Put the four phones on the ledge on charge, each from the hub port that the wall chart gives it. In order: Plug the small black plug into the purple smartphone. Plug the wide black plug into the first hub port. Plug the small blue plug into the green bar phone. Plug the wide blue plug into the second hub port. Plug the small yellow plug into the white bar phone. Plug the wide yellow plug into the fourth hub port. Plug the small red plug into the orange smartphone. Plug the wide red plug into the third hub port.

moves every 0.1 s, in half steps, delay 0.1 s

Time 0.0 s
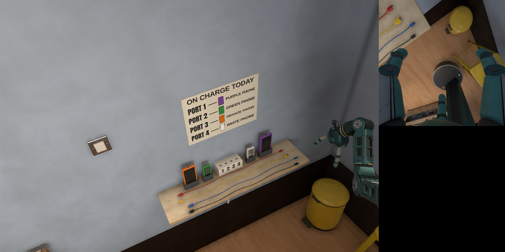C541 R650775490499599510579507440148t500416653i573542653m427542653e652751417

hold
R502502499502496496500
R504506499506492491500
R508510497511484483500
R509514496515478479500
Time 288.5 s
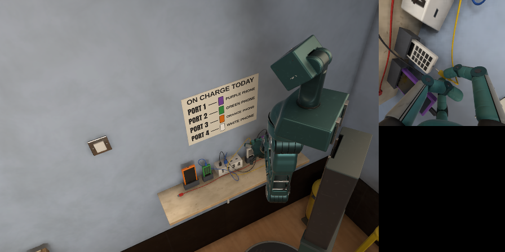C541 R553791527464548580481412544021t500530607i511506637m488507637e565763425

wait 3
R500502500
R500504500
R500506500
R500506500
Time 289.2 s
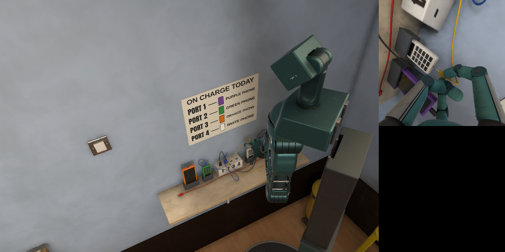C541 R553791528464548580481412544021t500530607i511506637m488507637e565763425

hold
R500502500
R500502500
hold
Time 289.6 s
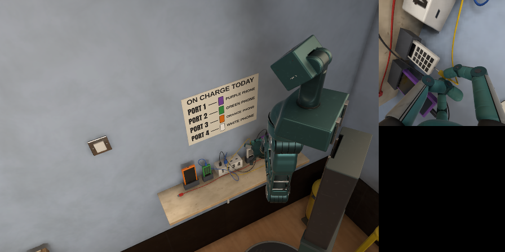C541 R553792528464548580481412544021t500530607i511506637m488507637e565763425

hold
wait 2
R500502500
R499504498
R499504498
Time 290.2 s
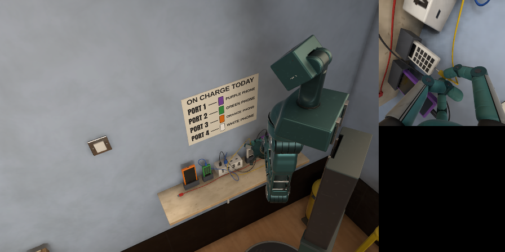C541 R553792528464548580481412544021t500530607i511506637m488507637e565763425

hold
hold
R500502500
hold
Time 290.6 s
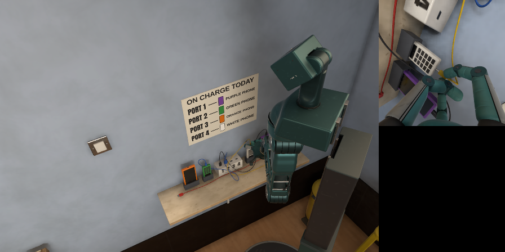C541 R553793527464548580481412544021t500530607i511506637m488507637e565763424

R500502500
R500502500
hold
R500502500
R500504500
hold
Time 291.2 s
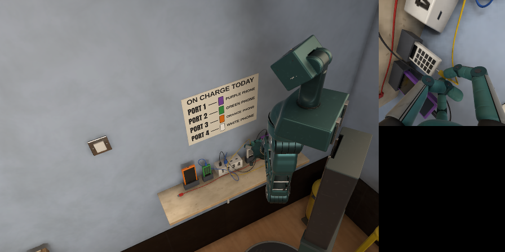C541 R553793527464548580481412544021t500530607i511506637m488507637e565763424

hold
hold
R500504500
R498506501
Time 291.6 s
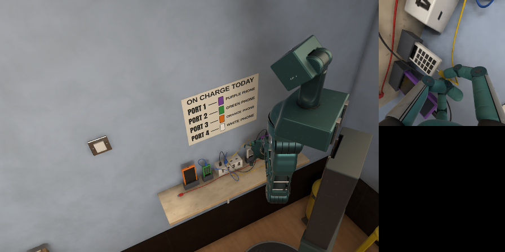C541 R553793527464548580481412544021t500530607i511506637m488507637e565763424

R500508500
R500508500
R500510500
R500512500
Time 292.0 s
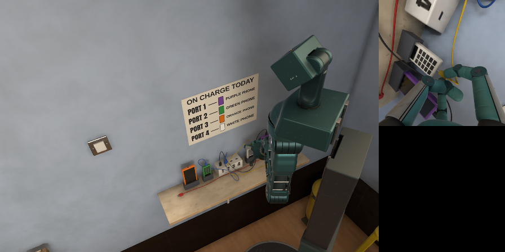C541 R553794528464548580481412544021t500530607i511506637m488507637e565763424

R500512500
R500510500
R500508500
hold
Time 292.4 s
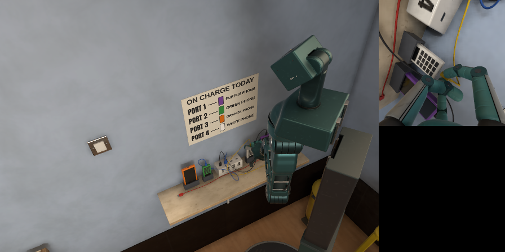C541 R553795528464548580481412544021t500530607i511506637m488507637e565763424

hold
hold
hold
hold
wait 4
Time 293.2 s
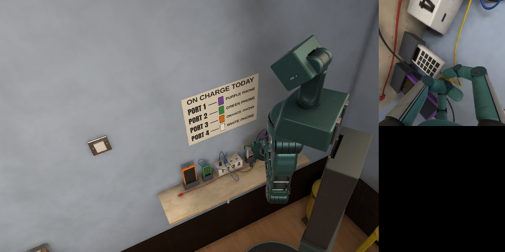C541 R553796528464548580481412544021t500530607i511506637m488507637e565763424

hold
hold
hold
hold
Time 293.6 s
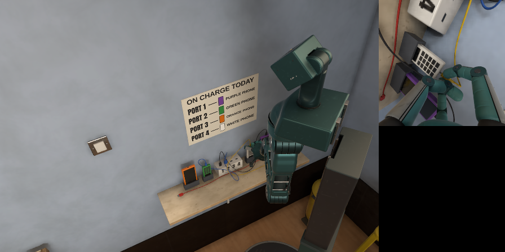C541 R553796528464548580481412544020t500530607i510506637m488507637e565763424

hold
hold
hold
Rt500475526i495497496m505497496
Rt500474528i488493491m512493491
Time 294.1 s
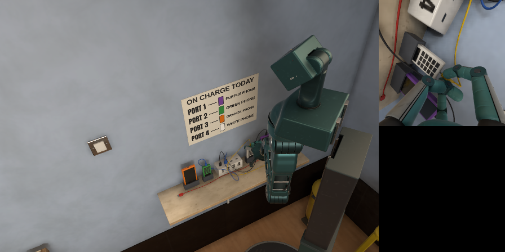C541 R553796528464548580481412544020t500530607i510506637m488507637e565763424

Rt500484517i481489483m519489483
Rt500501499i479488481m521488481
Ri479488480
hold
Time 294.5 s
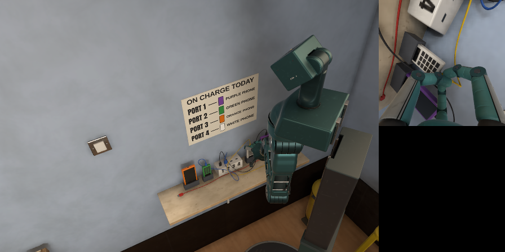C541 R553796528464548580481412544008t500512627i510506637m488507637e565763424

Rt500501499i478487478m522487479
Rt500501498i477487477m523487478
Rm523486477
R498504501t500501499
R498506501
R500508500
R500510500
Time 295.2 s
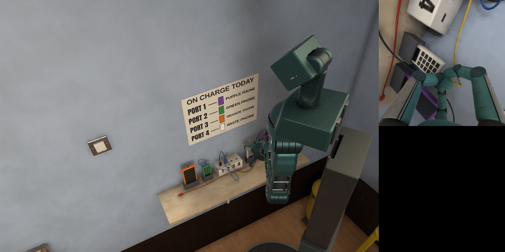C541 R553796528464548580481412544010t500515624i510506637m488507637e565763424

R500514500
R500514500
R500516500t500500501
R499514503
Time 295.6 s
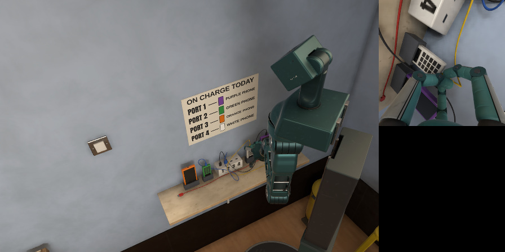C541 R553797528464547580481412543011t500515624i510506637m488507637e565763424

hold
R500512500
hold
hold
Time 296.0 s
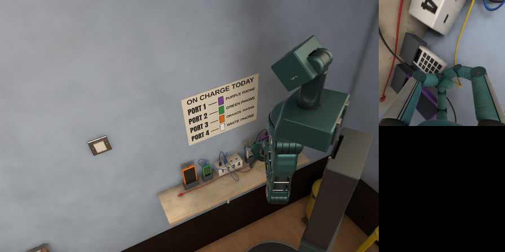C541 R553797528464547581481412543011t500515625i511506637m487507637e565763424

hold
hold
R498514501
hold
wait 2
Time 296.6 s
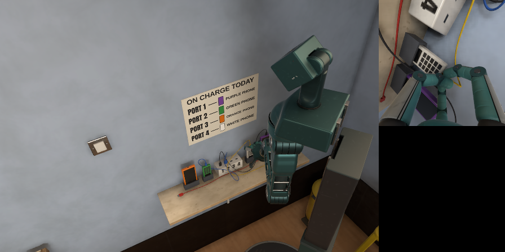C541 R553797528464547581481412543011t500515625i511506637m487507637e565763424

R500508500t500497501i479488479m522487480
R501500497t500485507i489493489m512493489
R502498496t500474510i501501497m500500497
R502496496t500474510i506504499m495503499
R501494494i507504500
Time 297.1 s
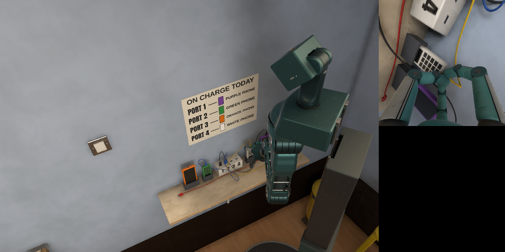C541 R553797527464548580481412544004t500504628i511507637m488507636e565763423

Rt500488503i505503501
hold
hold
hold
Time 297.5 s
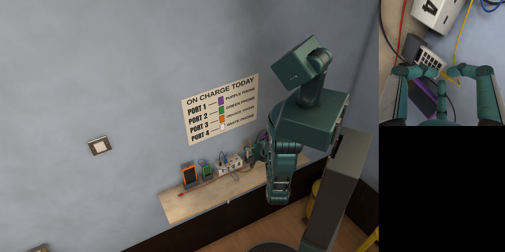C541 R553796526464548580481412544022t500482636i517510636m483510636e565763423

hold
R508490483t500496500i503502500m497502500
R517476460
R527464439
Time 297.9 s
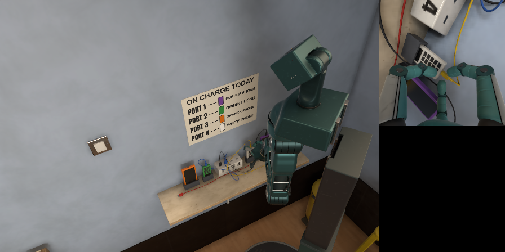C541 R553796526464548580481412544023t500480636i517510636m482510636e565763422

R533456426
R538452418
R539450420501498497500
R546458442500490481500
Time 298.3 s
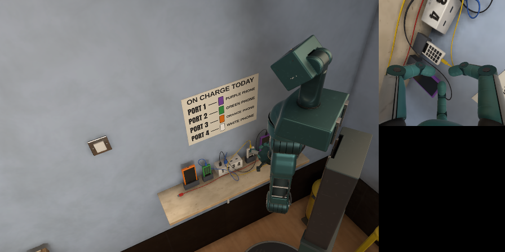C541 R561787511464548580481412544030t500477636i520512636m480512636e562762411

R550470470501482466500
R552484495500478457500
R548494507501478454500
R541500516499478455500
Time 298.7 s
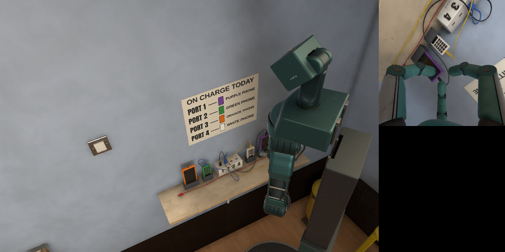C541 R571780502466555576459418540030t500477636i520512636m480512636e560762410

R538506518497478454500
R537510521495476456500
R533512521495476456500
R531516525492476458500
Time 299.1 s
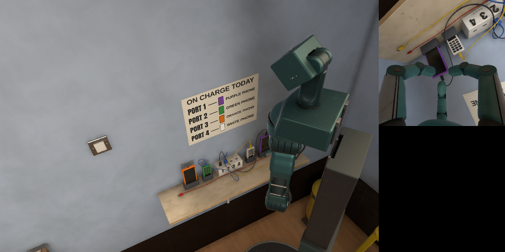C541 R578781505472565571432435533030t500477636i520512636m480512636e563763416

R529518526489476457500
R526520526487476458500
R524522525487474458500
R522524526485474459500
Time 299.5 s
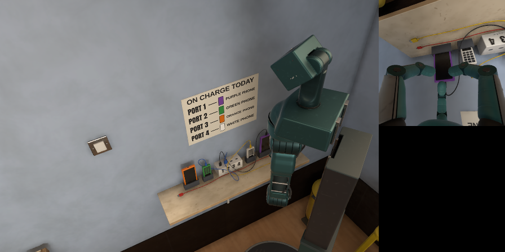C541 R586786511483578561409465520030t500477636i520512636m480512636e565763422

R519524526484474460500
R517526527482474462500
R517526527482474462500
R518526524480474463500
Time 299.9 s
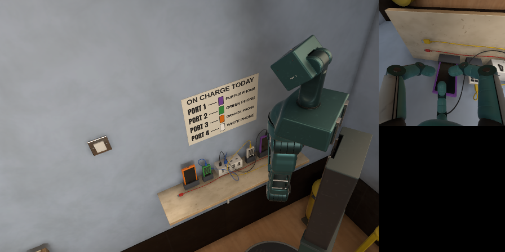C541 R591791516497587548400494503030t500477636i520512636m480512636e565763427

R515528523480474463500
R515530523479476464500
R514532522479476464500
R514532522480474465500
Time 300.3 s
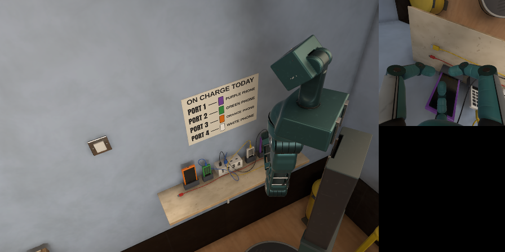C541 R595797521513593535404520483030t500477636i520512636m480512636e565762433

R514536522478476466500
R516540521480478470500
R518544520484482475500
R518546517488486482500
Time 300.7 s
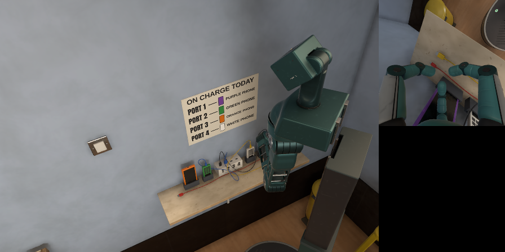C541 R598805525531592525416538462030t500477636i520512636m480512636e565761438

R517546515493492490500
R515538509
R510526505
R506514501
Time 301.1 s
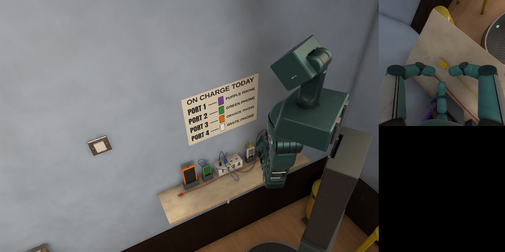C541 R602814528537590521422543454030t500477636i520512636m480512636e565760442

R503504501
hold
hold
hold
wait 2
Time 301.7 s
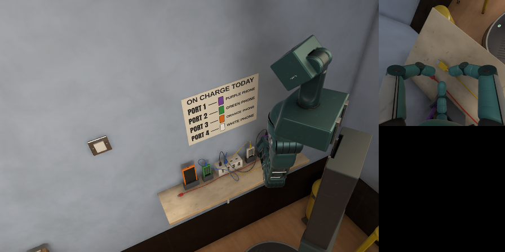C541 R603816529537590521422543454030t500477636i520512636m480512636e565760443

R505514504500504500500
R510528508500510500500
R513530508500510500500
R512528507500506500500
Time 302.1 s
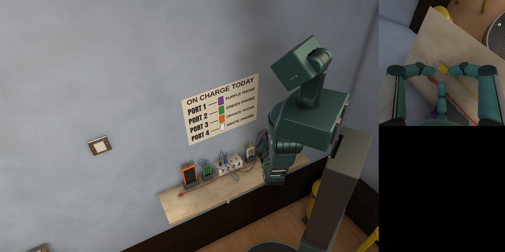C541 R604819529538590520421543457030t500477636i520512636m480512636e565759446

R509522506
R507514503
R503506501
hold
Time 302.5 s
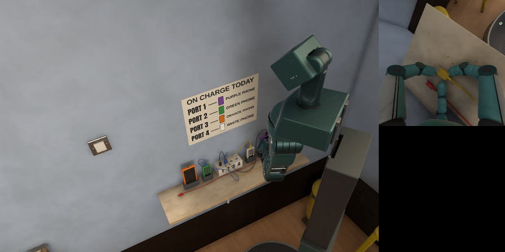C541 R606824530538590519420543459030t500477636i520512636m480512636e566758449

hold
hold
R500502500t500506500i496497500m504498500
hold
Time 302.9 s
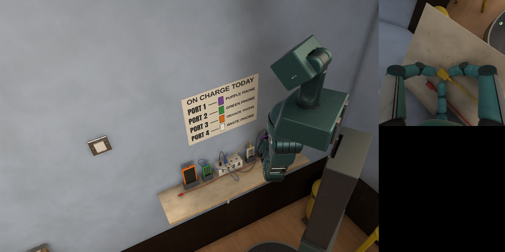C541 R606824531538590519420543459030t500477636i520512636m480512636e566758450

Rt500505500i496498500m504498500
Rt500504500i496497500m504498500
Rt500503500i496498500m504498500
Rt500504500i496497500m504498500
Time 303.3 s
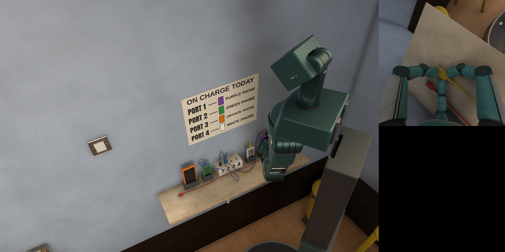C541 R606824531538590519420543459019t500483637i516509637m484509636e566758450

Rt500504500i500500499m500500499
Rt500504500i500500499m500500499
Rt500504500
Rt500504500
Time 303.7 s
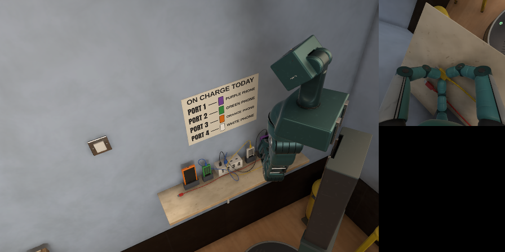C541 R606824530538590519420543459014t500489637i515509637m484509636e566758450

Rt500504500
Rt500505500
R500502500t500502498i495497497m504497497
Rt500507494i487493491m512493492
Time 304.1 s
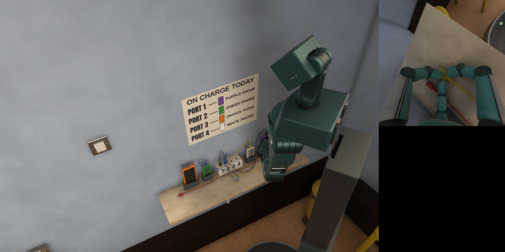C541 R606824531538590519420543459011t500494636i515509637m484509636e566758450

Rt500511489i481489484m519489485
Rt500510491i479488482m520488483
Rt500505496
Rt500501501
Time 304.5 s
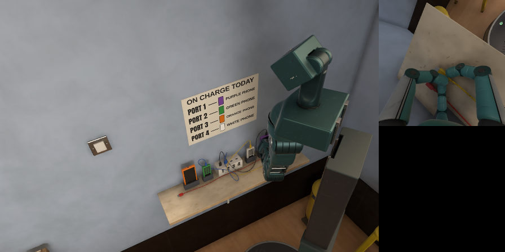C541 R606824531538590519420543459010t500504626i515509636m485509636e566758450

Rt500499502
Rt500512492
Rt500514491i487492491m513492491
Rt500513491
Rt500512489
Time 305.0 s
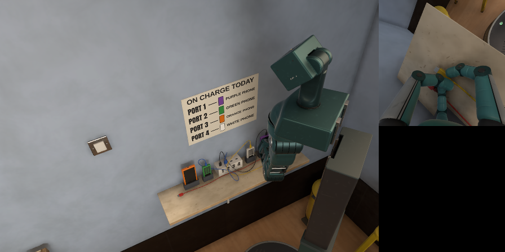C541 R606824531538590519420543459018t500516620i515509636m485509636e566758450

Rt500512488
hold
hold
hold
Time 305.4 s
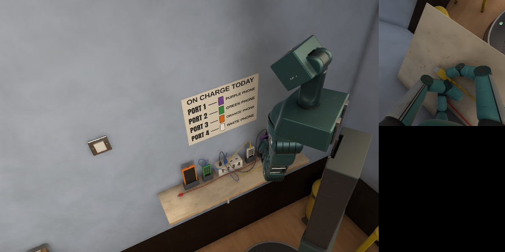C541 R606824531538590519420543459026t500529607i515509636m485509636e566758450

hold
hold
R498486497
R497468495501500502500
R496444493
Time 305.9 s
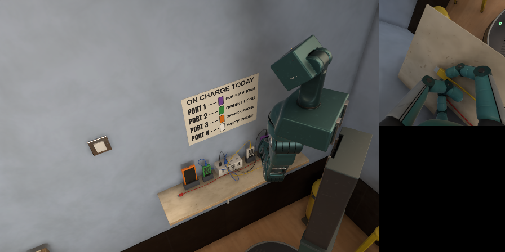C541 R606822530538590519419543459027t500530607i515509637m485509636e566758449

R492426488503502501500
R482414483513508508500
R470408479525514517500
R463416479534518523500
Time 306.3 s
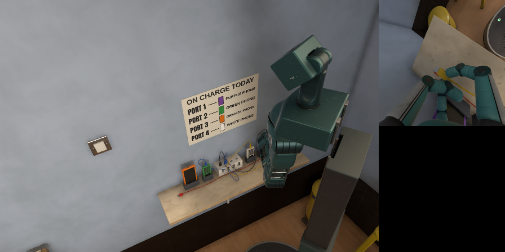C541 R603806528535591524416542465027t500530606i515509637m485509636e565760443

R458428480537518528500
R457438482537518531500
R456444483536518534500
R454450485535516535500
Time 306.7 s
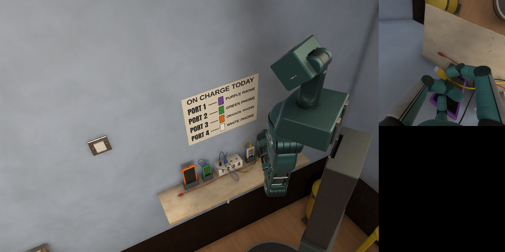C541 R594791524521587545405530486026t500530607i515509637m485509636e564762433

R451454484531514537500
R450458485530514538500
R447464484529512541500
R444470484527512542500
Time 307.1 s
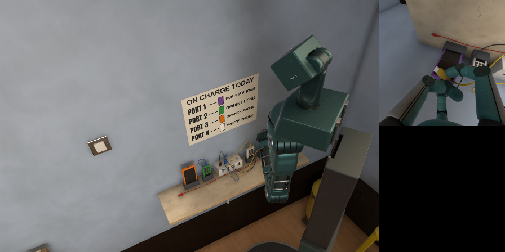C541 R583781521504578563400504501027t500530606i515509637m485509636e564763425

R442474485524510544500
R438482485519510547500
R435490488514508548500
R435502488510508548500
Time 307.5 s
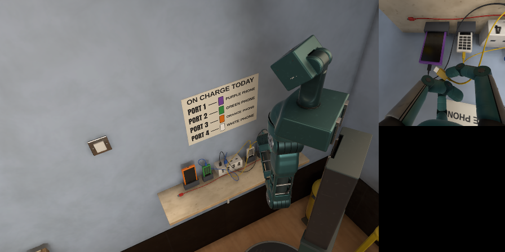C541 R570776518486565575405471508027t500530606i515509637m485509636e564763418

R436512489507510551500
R436524489502512551500
R437534491497512550500
R440544489494512549500
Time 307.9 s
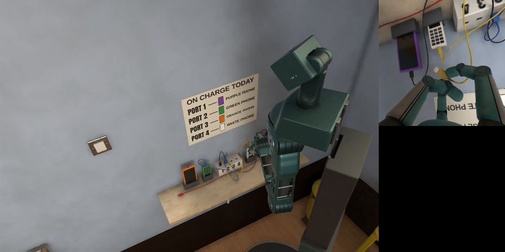C541 R555779516471554579422439513026t500530607i515509637m485509636e565763412

R446550490491514549500
R449558488490518547500
R452562486489520545500
R459562484490522543500
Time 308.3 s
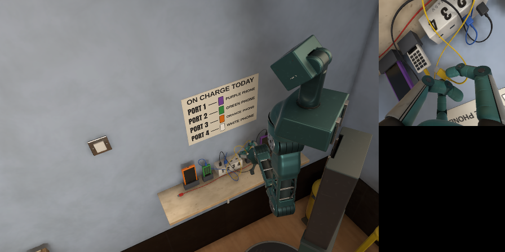C541 R543790514464547580450417526027t500530606i515509637m485509636e566762409

R466560484492522539500
R470552494496518534500
R471542507497514525500
R475522528
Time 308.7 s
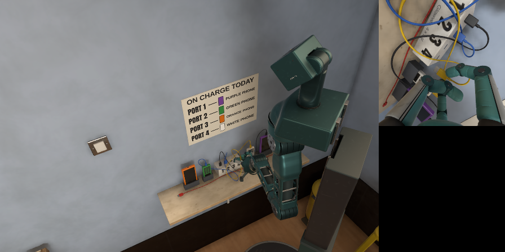C541 R536802512464541584478409535026t500530607i515509637m485509636e568762405

R480508539
R483502537
R489504526
R494502513
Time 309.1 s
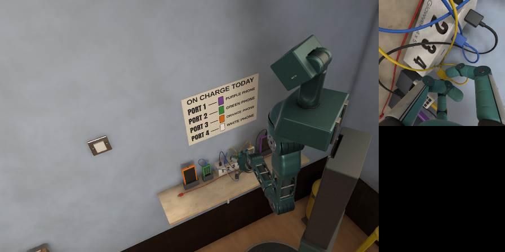C541 R532804519464540584481409536027t500530606i515509637m485509636e567763412

R499500503500500500500
hold
hold
hold
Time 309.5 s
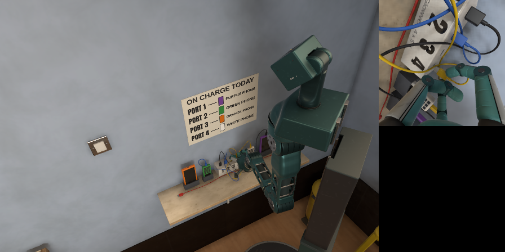C541 R532804520464540584481409536027t500530606i515509637m485509636e566763414

hold
hold
hold
hold
R495500496505502504500
